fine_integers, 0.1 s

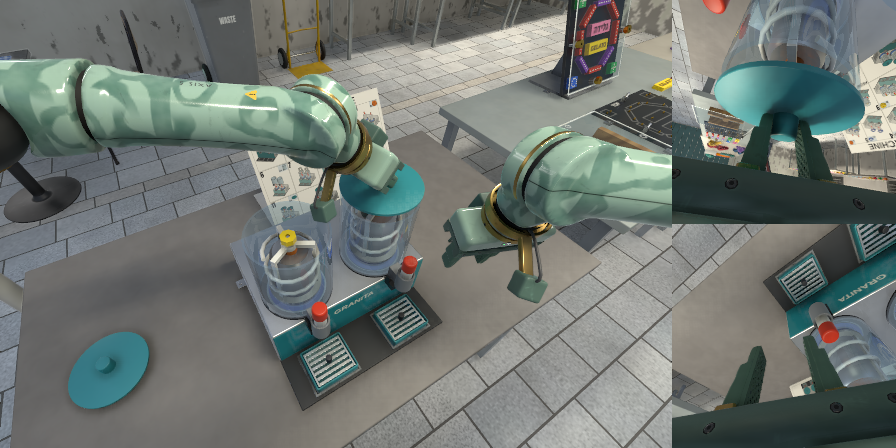R 430 -195 266, 25 4 -97, -16 99 1, 41. L 548 -74 326, 49 -47 -74, 70 71 1, 25. Base. Head 0 49. Camera 153 0 656, 66 0 -75, 0 -100 0
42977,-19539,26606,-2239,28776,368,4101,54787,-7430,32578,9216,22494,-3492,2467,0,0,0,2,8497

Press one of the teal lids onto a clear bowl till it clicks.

42972,-19533,26615,-2240,28773,364,4102,54771,-7417,32616,9214,22488,-3495,1491,-3,8,5,-14,8495
